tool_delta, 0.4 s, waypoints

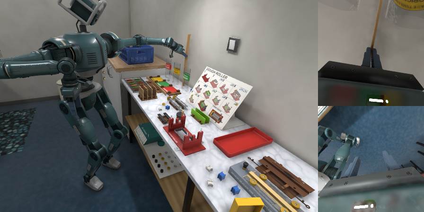R -378 418 713, 1 100 1, 12 1 -99, 66. L 250 315 1539, 76 56 34, -41 1 91, 5. Base. Camera 597, 2 48 88, 100 -4 0

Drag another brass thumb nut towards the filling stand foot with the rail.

R500499500500500500500 L477501481511499509495 B500500500
